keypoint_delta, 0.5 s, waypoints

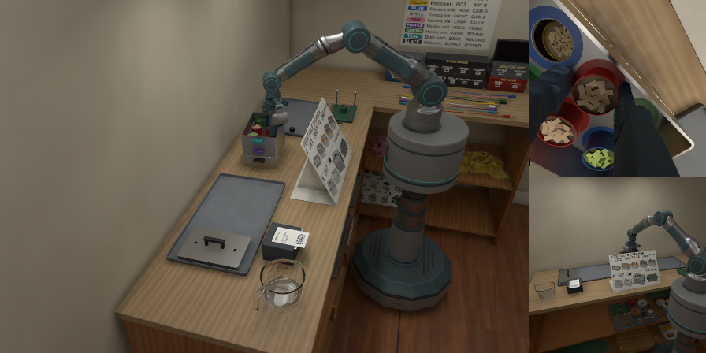R 5 981 1728, 0 100 0, 30 0 -95, 55. Base. Camera 1116, -2 58 82, 100 3 0

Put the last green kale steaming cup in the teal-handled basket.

R500449506500500500501500500 B500499500
